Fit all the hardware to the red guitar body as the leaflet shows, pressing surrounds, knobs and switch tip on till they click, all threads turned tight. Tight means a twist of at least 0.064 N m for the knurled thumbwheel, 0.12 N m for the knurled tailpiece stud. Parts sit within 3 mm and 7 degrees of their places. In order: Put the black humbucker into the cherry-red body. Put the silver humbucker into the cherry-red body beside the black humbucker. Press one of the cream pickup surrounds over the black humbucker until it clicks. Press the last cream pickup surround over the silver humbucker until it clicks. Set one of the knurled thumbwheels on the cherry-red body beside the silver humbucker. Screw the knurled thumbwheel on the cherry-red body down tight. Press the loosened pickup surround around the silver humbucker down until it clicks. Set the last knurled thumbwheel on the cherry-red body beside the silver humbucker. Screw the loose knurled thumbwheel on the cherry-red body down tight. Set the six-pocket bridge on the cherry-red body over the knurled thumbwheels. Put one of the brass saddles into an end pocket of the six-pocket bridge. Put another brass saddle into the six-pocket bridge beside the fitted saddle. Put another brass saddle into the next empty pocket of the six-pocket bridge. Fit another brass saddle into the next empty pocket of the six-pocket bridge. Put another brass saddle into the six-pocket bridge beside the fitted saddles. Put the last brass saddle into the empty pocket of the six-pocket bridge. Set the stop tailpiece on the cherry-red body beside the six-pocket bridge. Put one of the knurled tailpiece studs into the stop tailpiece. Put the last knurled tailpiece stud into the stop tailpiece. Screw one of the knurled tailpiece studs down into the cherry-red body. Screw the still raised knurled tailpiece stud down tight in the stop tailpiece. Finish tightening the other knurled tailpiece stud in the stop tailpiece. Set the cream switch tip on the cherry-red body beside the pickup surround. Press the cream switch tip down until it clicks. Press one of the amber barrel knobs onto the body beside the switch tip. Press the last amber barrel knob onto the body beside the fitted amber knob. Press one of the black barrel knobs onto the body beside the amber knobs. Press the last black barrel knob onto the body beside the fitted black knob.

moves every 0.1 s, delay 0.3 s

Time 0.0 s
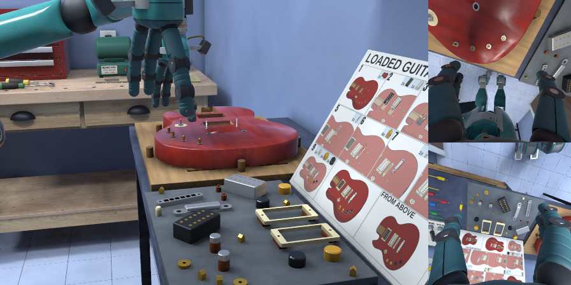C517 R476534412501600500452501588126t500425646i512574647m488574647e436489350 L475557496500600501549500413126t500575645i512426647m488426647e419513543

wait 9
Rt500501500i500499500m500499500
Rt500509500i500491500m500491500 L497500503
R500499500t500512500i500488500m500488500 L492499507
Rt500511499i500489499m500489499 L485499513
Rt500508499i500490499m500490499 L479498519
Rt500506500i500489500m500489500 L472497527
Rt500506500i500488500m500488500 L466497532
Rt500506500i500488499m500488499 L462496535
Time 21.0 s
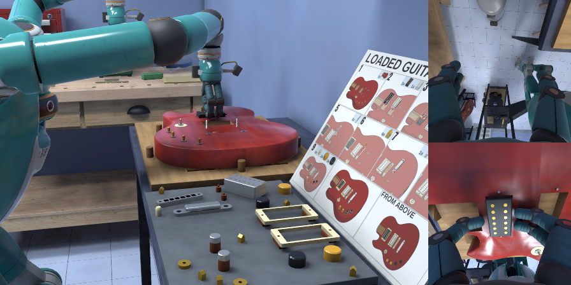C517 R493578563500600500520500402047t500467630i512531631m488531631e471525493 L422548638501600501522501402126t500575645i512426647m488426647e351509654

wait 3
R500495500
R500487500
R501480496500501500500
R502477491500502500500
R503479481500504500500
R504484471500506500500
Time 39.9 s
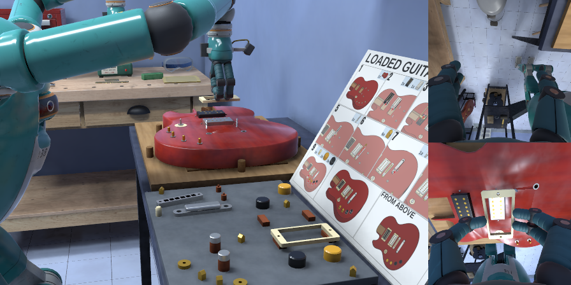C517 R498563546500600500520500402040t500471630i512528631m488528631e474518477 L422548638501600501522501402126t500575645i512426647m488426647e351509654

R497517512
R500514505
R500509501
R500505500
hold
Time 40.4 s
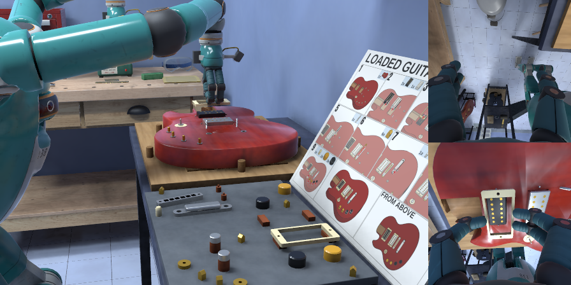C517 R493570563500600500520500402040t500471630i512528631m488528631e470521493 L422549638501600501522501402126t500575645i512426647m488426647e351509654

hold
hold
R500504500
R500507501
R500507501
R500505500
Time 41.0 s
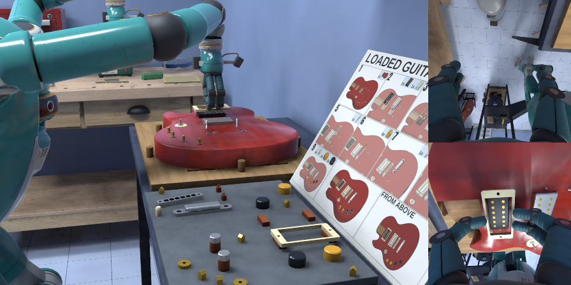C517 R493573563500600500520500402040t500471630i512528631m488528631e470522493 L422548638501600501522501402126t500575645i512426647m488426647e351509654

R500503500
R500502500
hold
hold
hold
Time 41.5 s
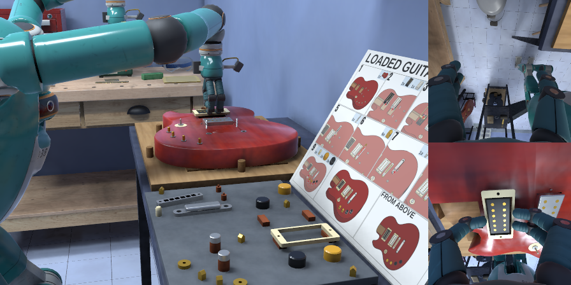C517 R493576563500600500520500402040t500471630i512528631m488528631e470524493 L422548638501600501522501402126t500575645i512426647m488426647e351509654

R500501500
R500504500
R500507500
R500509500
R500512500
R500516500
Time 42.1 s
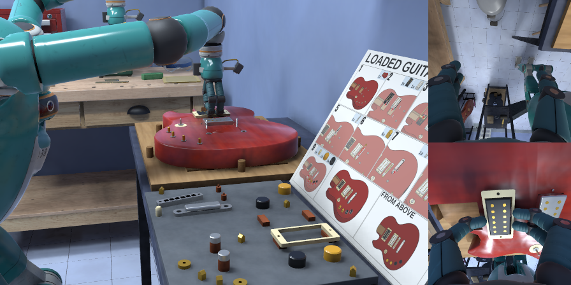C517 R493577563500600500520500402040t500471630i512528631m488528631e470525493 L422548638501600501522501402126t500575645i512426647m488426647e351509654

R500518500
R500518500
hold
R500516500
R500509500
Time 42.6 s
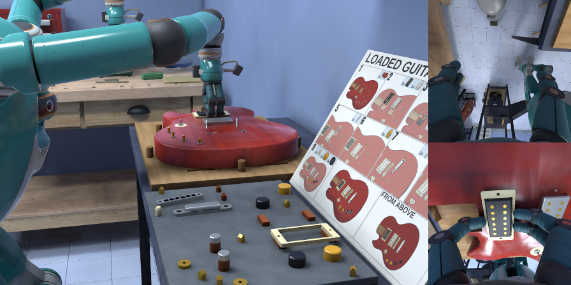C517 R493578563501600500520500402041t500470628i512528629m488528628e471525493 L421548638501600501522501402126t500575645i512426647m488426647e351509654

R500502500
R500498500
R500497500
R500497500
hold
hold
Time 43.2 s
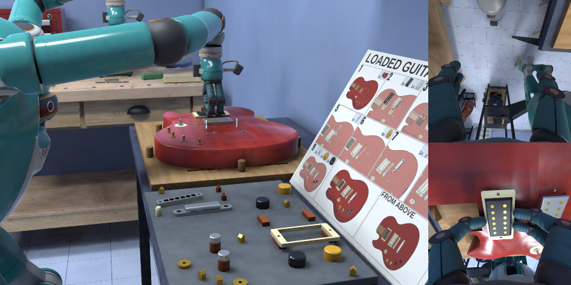C517 R493577563500600500520500402040t500471629i512528630m488528630e471525493 L422549638501600501522501402126t500575645i512426647m488426647e351510654

Rt500506498i500495498m500495498
Rt500502499i500498499m500498499
Rt500499500i500501500m500501500
Rt500497500i500503500m500503500
Rt500496500i500504500m500504500
Rt500496501i500504501m500504501
Ri500503501
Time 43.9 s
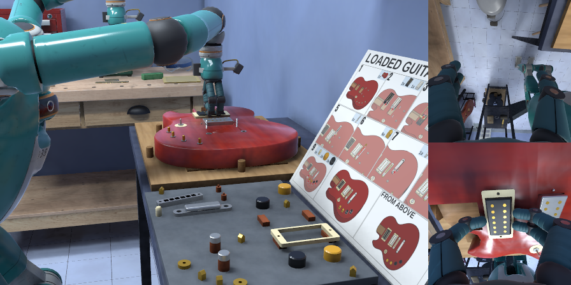C517 R493577563500600500520500402040t500471630i512528631m488528631e471525493 L422548638501600501522501402126t500575645i512426647m488426647e351509654

Rm500502501
R500499500
R500493500
R500485498
R502481490
R504482482
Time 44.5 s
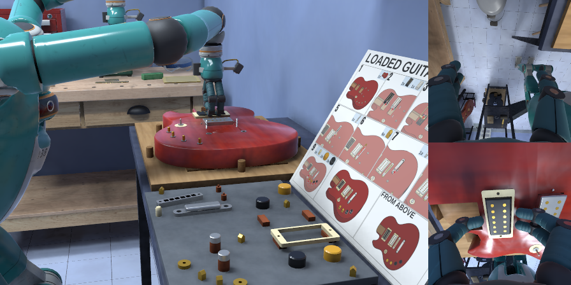C517 R493576563500600500520500402049t500466631i512533632m488533632e470525493 L422548638501600501522501402126t500575645i512426647m488426647e351509654

R506486471
R508489462
R510493454
R511495449
R511496448e502496452
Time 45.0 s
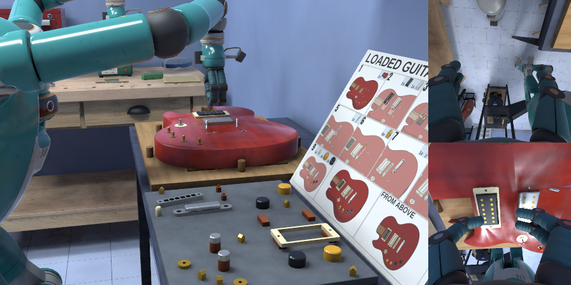C517 R495568556500600500520500402050t500466631i512533632m488533632e472520486 L422548638501600501522501402126t500575645i512426647m488426647e351509654

R511497448
R511498448
R511499448
R511499448
R511499448500499501500
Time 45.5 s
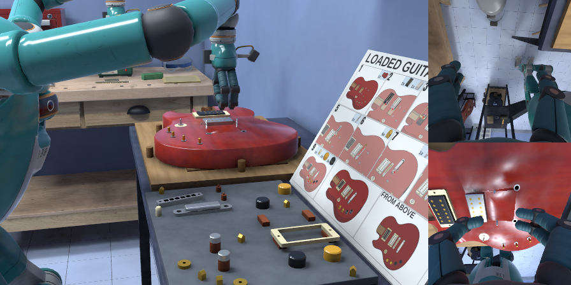C517 R501565529501600500520500402050t500466631i512533632m488533632e475518461 L422548638501600501522501402126t500575645i512426647m488426647e351509654

R511501447
R511502448
R511503448
R511505448
R511507448e483500471
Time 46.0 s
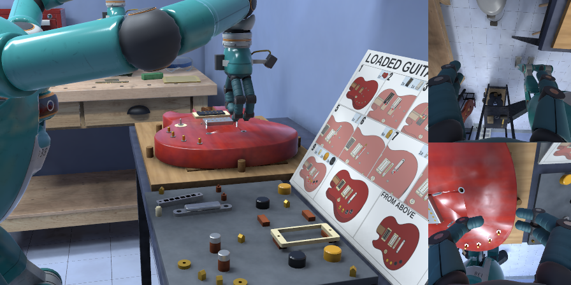C517 R507565500500600500521500402050t500466631i512533632m488533632e470519437 L422548638501600501522501402126t500575645i512426647m488426647e351509654

R511508448e483498474
R511509448
R511509449500499500500
R510509449
R510511449
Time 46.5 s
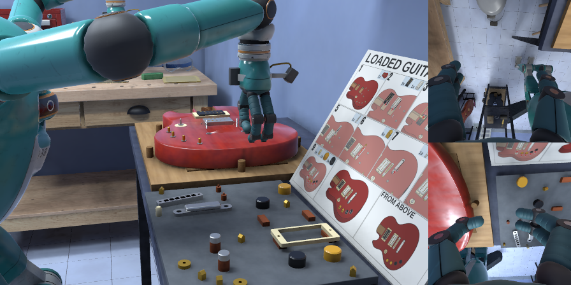C517 R513568472500600500521500402050t500466631i512533632m488533632e461520420 L422549638501600501522501402126t500575645i512426647m488426647e351509654

R511511449
R511510449
R510511449
R510512450
R509513455499500501500
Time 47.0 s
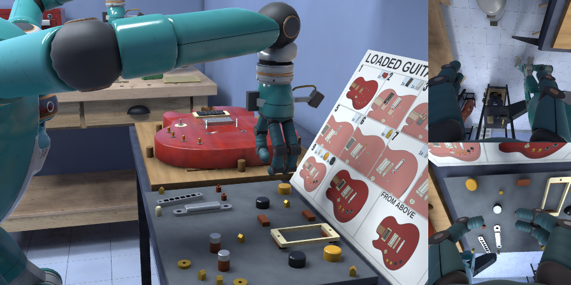C517 R519573444500600500522500402050t500466631i512533632m488533632e454522410 L422548638501600501522501402126t500575645i512426647m488426647e351510654

R507514463
R505514476
R503512487
R501510495
R500507498
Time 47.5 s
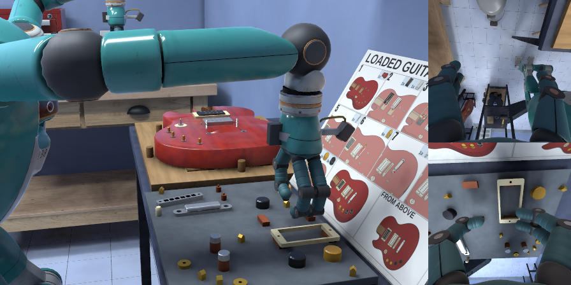C517 R525580419499600500522500402050t500466631i512533632m488533632e452525408 L422548638501600501522501402126t500575645i512426647m488426647e351510654

hold
hold
hold
R501504501
R501508501
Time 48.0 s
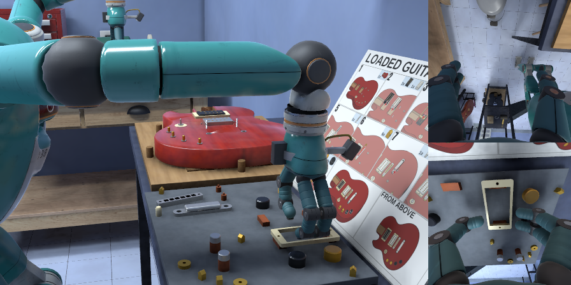C517 R526584415500600500522500402050t500466631i512533632m488533632e452527408 L422548638501600501522501402126t500575645i512426647m488426647e351510654

R501509500
R500506500e500498500
R500503500
R500501501
hold
hold
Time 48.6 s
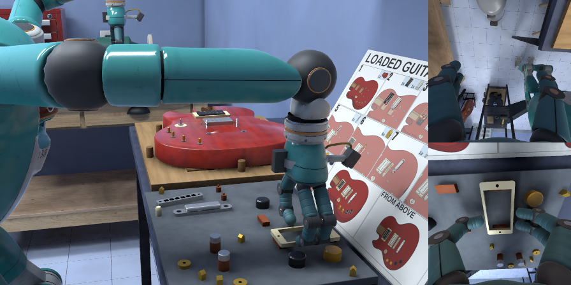C517 R526587415500600499522500402050t500466631i512533632m488533632e452527408 L422548638501600501522501402126t500575645i512426647m488426647e351510654

hold
Rt500505499i500495499m500495499
hold
hold
Rt500506500i500495500m500494500
Rt500502500i500498500
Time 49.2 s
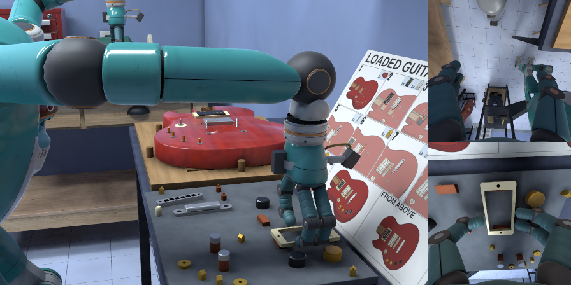C517 R526588415500600500522500402045t500469630i512531631m488531631e452527408 L422548638501600501522501402126t500575645i512426647m488426647e351509654

Rt500502499m500499499
Rt500505497i500497498m500497498
hold
Rt500505498i500497499
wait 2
R500495499t500506498i500495499m500495499
R500488500
R499481504t500507497i500494498m500494498
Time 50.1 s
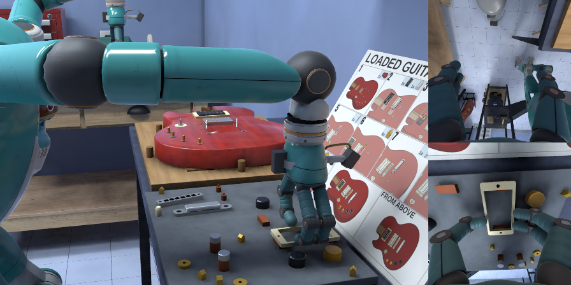C517 R526588415500600500522500402040t500471630i512528631m488528631e452527408 L422548638501600501522501402126t500575645i512426647m488426647e351509654

R498477510
R496478519
R494482529
R491486539
R490487546
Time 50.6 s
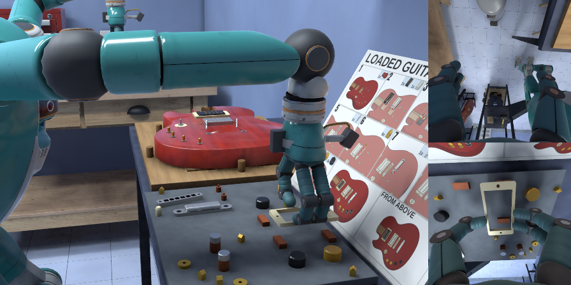C517 R525579418500600500522500402040t500471630i512528631m488528631e452525408 L422548638501600501522501402126t500575645i512426647m488426647e351509654

R489488549
R488489551
R488490551
R489489551e511495514
R489490551501501500500e512495516
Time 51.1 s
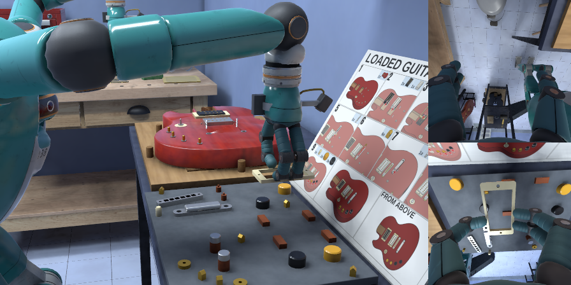C517 R520572441500600499522499402040t500471630i512528631m488528631e453522409 L422548638501600501522501402126t500575645i512426647m488426647e351509654

R488491552e514495519
R488492552500500500500
R489491551
R488495551
R488496552500501500500
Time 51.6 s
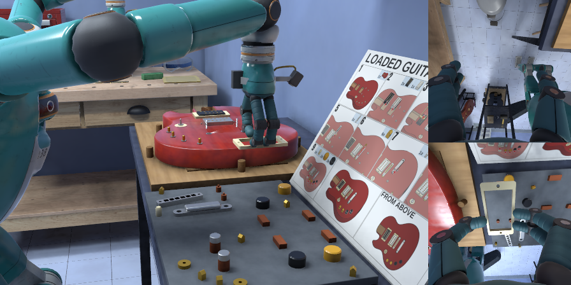C517 R513566469500600500521500402040t500471630i512528631m488528631e459520418 L422548638501600501522501402126t500575645i512426647m488426647e351509654

R488498552
R488498552
R488499552501500500500
R488501552e511497537
R488502551
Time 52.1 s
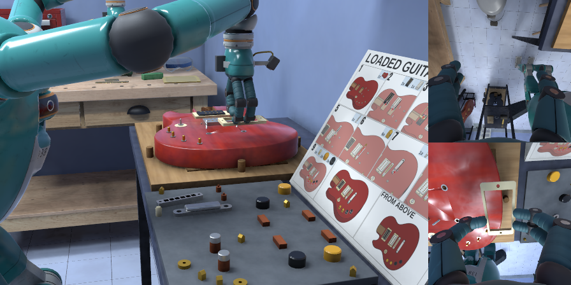C517 R506564498500600499520499402040t500471630i512528631m488528631e468519433 L422548638501600501522501402126t500575645i512426647m488426647e351509654

R488502552
R488504550500501499500
R488506548
R490510540
R493514531
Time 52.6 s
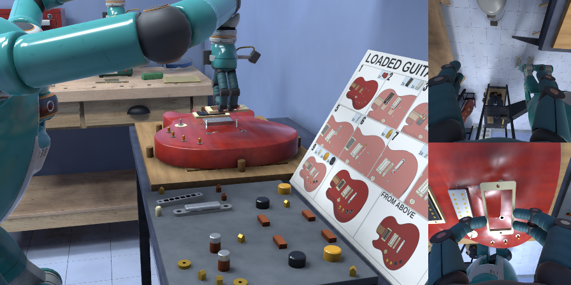C517 R499565526499600500520500402040t500471630i512528631m488528631e474518455 L422548638501600501522501402126t500575645i512426647m488426647e351509654

R496515519
R498515508
R499511502
R499507501
R500503500
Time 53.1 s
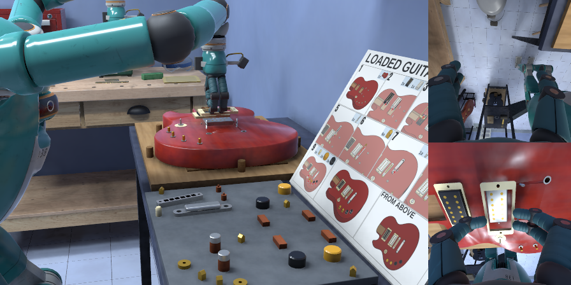C517 R495571543500600500519500402040t500471630i512528631m488528631e475521472 L422549638501600501522501402126t500575645i512426647m488426647e351509654

hold
hold
hold
R500502501
R501505501
R501505501
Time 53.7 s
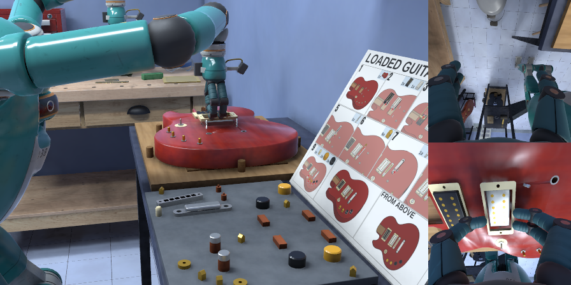C517 R495574543500600500519500402040t500471630i512528631m488528631e475523472 L422548638501600501522501402126t500575645i512426647m488426647e351509654

R501503500
R500502500
hold
hold
hold
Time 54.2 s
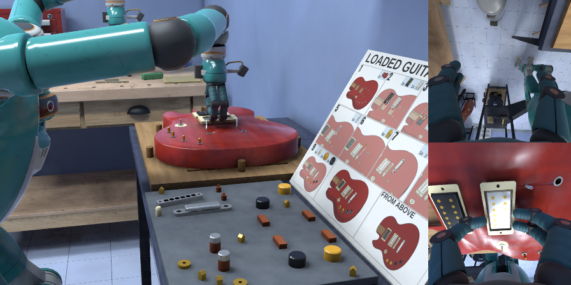C517 R495575543500600500519500402040t500471630i512528631m488528631e475524473 L422548638501600501522501402126t500575645i512426647m488426647e351509654

R500502500
R500505500
R500508500
R500509500
R500513500
R500516500
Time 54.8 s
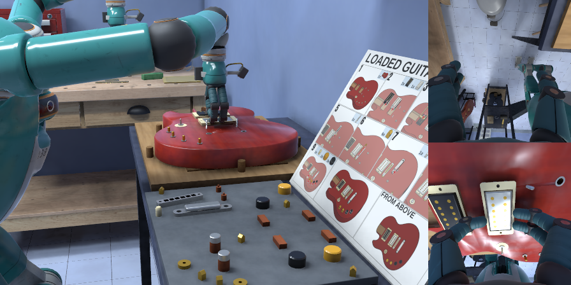C517 R495577543500600500519500402040t500471630i512528631m488528631e475525472 L422548638501600501522501402126t500575645i512426647m488426647e351509654

R500518500
R500519500
hold
R500517500
R500510500
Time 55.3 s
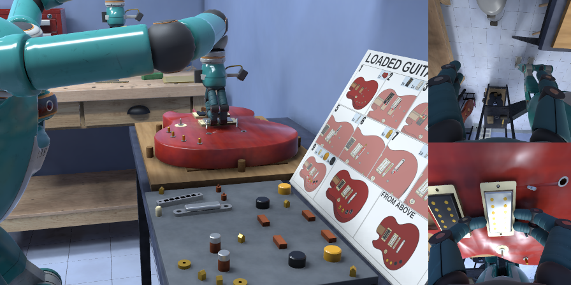C517 R495578543501600500519500402041t500471628i512529629m488529629e475525472 L421548638501600501522501402126t500575645i512426647m488426647e351509654

R500503500
R500499500
R500498500
R500498500
hold
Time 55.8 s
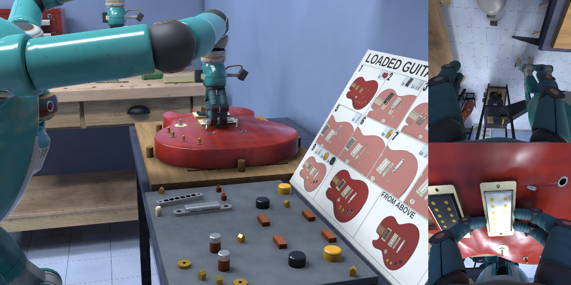C517 R495578543500600499519499402040t500471629i512529630m488529630e475525473 L422549638501600501522501402126t500575645i512426647m488426647e351510654

hold
Rt500504499i500497499m500497499
Rt500500499i500500499m500500499
Rt500498500i500502500m500502500
Rt500497500i500503500m500503500
Rt500495502i500504502m500505502
Rt500496501
Ri500502501m500502501
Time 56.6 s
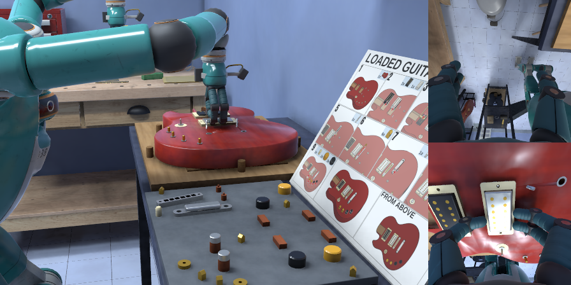C517 R495577543500600500519500402041t500471629i512529630m488529630e475525472 L422548638501600501522501402126t500575645i512426647m488426647e351509654

hold
R500499500
R500497500
R500495500
R500493500
R500493500
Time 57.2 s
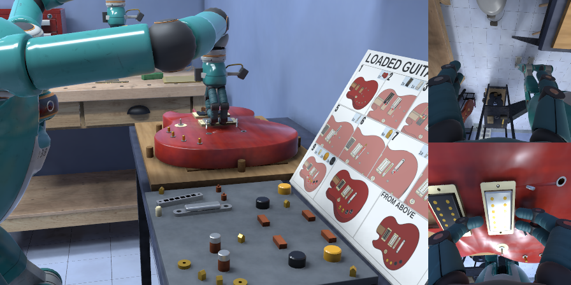C517 R495577543500600500519500402050t500466631i512533632m488533632e475525472 L422548638501600501522501402126t500575645i512426647m488426647e351509654

R500494500
R500495500
hold
hold
hold
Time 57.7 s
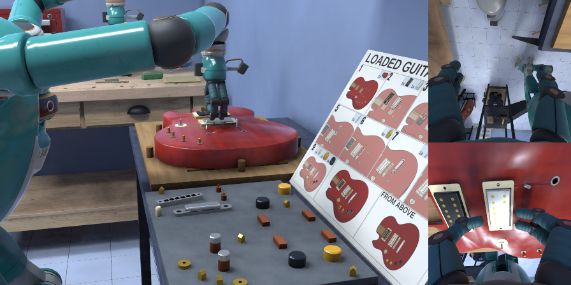C517 R495573543500600500519500402050t500466631i512533632m488533632e475523473 L422548638501600501522501402126t500575645i512426647m488426647e351509654

R500494498t500509499i500492499m500492499
R500486495t500502500i500499500m500499500
R501483484500501500500t500507497i500495498m500495498
R501486472t500503499i500497499m500496499
R502489459500502500500t500506500i500494499m500494499
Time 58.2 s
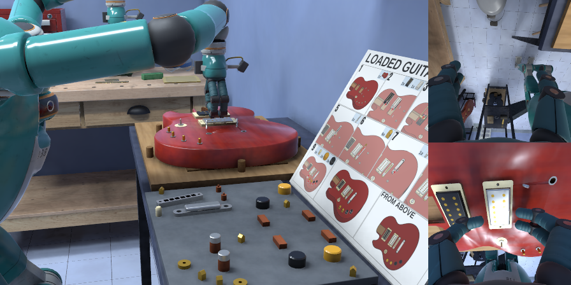C517 R495572543500600500519500402046t500468631i512531632m488531632e475522472 L422548638501600501522501402126t500575645i512426647m488426647e351509654

R502493450500503500500i500495500m500495500e496495453
R502496446500504501500i500495500m500495500e492494449
R502497446500504501500t500502500m500497500e489497450
R503498446500504501500t500499499i500498499m500498499
R503500446499504500500t500507496i500493497m500493497
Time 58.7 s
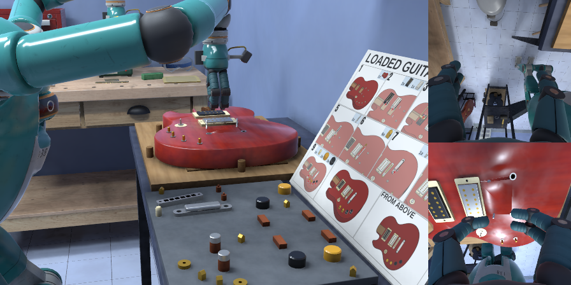C517 R496565526501600500516500401031t500476630i512524631m488524631e474519456 L422549638501600501522501402126t500575645i512426647m488426647e351509654

R502501445499504500500t500501500i500499500m500499500
R502501445500504501500t500504499i500497499m500497499
R502502446500504501500t500498502i500503502m500503502
R502503446500504500500
R503503446500504500500
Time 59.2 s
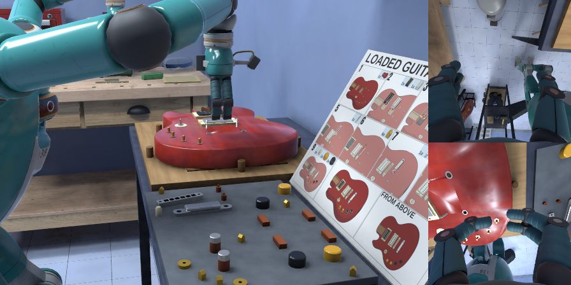C517 R497564496501600500509500400021t500480628i512518629m488518629e466518430 L422548638501600501522500402126t500575645i512426647m488426647e351510654

R503504446500504500500i500501500m500501500e472496470
R502505446499505500500e471494473
R502506446499505501500
R502507446500504501500
R502508446500504500500
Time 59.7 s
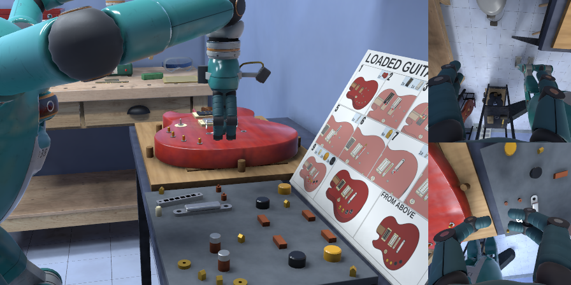C517 R499566466500600501501501400025t500478630i512521631m488521631e452518410 L422548638501600501522500402126t500575645i512426647m488426647e351510654

R502508446500504500500
R502509446500504500500
R502509446499504500500
R502509446499504500500
R501509446500504500500
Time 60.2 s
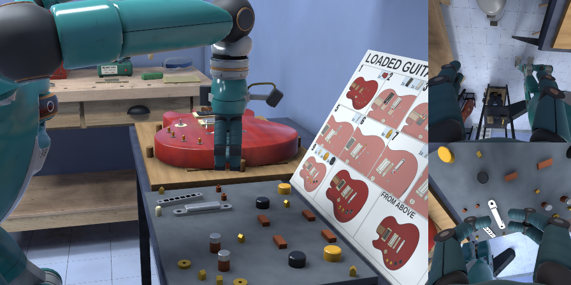C517 R500570437500600500493500400026t500478630i512521631m488521631e437516398 L422548638501600501522501402126t500575645i512426647m488426647e351510654

R501509447500504500500
R502510448499503500500
R502512451499503499500
R501515460
R501517470500501500500
